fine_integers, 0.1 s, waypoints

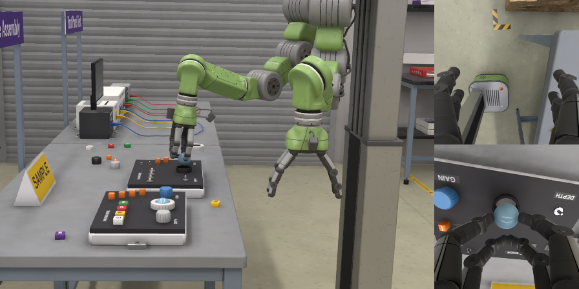R 496 116 94, 14 2 -99, -17 99 0, 30, tips 19 -23 146, 18 23 146, -18 6 146, -18 -5 146. L 213 616 127, 0 -1 -100, 100 -5 0, 126, tips 18 74 147, 18 -74 147, -18 -74 147, -18 74 147. Base. Camera 487 2004 518, -5 -98 -20, -100 5 2
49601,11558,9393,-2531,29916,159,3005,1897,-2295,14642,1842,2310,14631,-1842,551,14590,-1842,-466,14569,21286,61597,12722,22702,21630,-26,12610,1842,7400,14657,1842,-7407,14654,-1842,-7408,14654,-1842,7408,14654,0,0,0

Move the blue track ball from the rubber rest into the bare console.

49681,11493,7777,-2534,29917,167,1512,1889,-589,14043,1842,-161,13677,-1842,-1740,13294,-1842,1771,13294,21292,61628,12701,22821,21543,7,12610,1842,7401,14657,1842,-7409,14653,-1842,-7409,14653,-1842,7408,14653,8,3,-1
